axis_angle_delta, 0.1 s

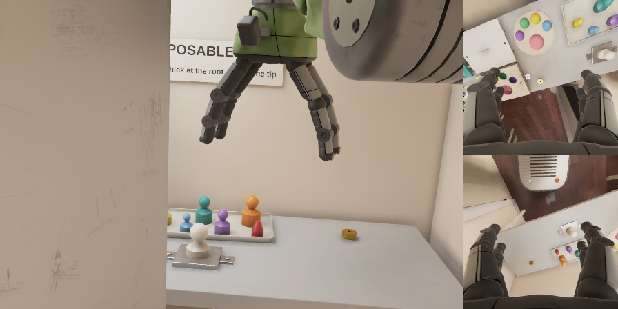R 315 -34 1007, 0 0 -100, 0 100 0, 126, tips 18 -74 147, 18 74 147, -18 74 147, -18 -74 147. L 385 338 989, 0 1 -100, 0 -100 -1, 126, tips 18 74 147, 18 -74 147, -18 -74 147, -18 74 147. Base. Camera -219 -215 1115, 90 38 -23, 40 -92 4

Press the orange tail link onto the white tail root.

right position: 0.0 0.3 0.1; rotation: -0.99 0.14 0.01 0.1
left position: 0.0 0.3 -0.1; rotation: -0.98 -0.18 -0.01 0.1
base: 0.7 2.4 4.1
